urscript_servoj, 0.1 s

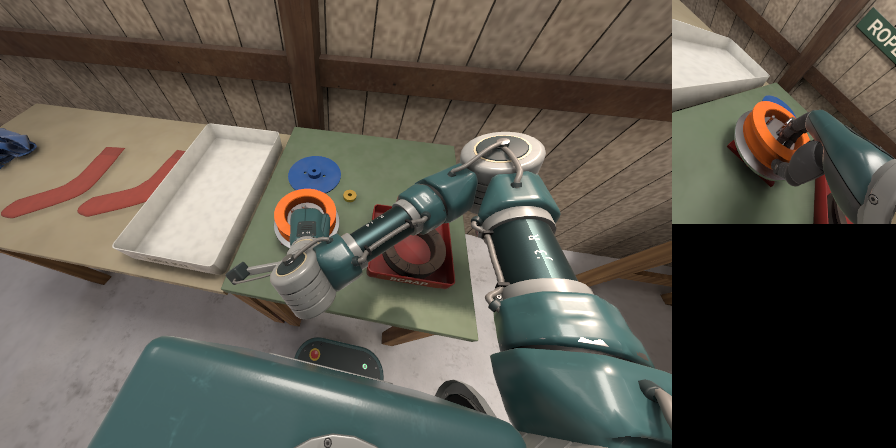R joints 84 4 -108 134 23 -106 114, 351 133 928, 30 9 -95, 92 25 31, 21, tips 16 28 124, 24 63 126, 7 64 125, -10 43 56, -22 42 51. Torso joints 678. Base. Camera 121 13 1384, 51 11 -85, 20 -98 0
servoj([1.4692, 0.0678, -1.8923, 2.3436, 0.3975, -1.8541, 1.9929])
rq_move(200)
set_thumb([0.016, 0.028, 0.124])
set_index([0.024, 0.063, 0.126])
set_middle([0.007, 0.064, 0.125])
set_ring([-0.010, 0.043, 0.056])
set_little([-0.022, 0.042, 0.051])
set_torso([0.678])
set_base([0.000, 0.000, 0.0000])

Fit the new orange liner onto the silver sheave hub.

servoj([1.4610, 0.0645, -1.9085, 2.3395, 0.3764, -1.8558, 1.9992])
rq_move(240)
set_thumb([0.019, 0.055, 0.114])
set_index([0.021, 0.047, 0.120])
set_middle([0.006, 0.051, 0.118])
set_ring([-0.011, 0.042, 0.056])
set_base([0.000, 0.000, -0.0002])
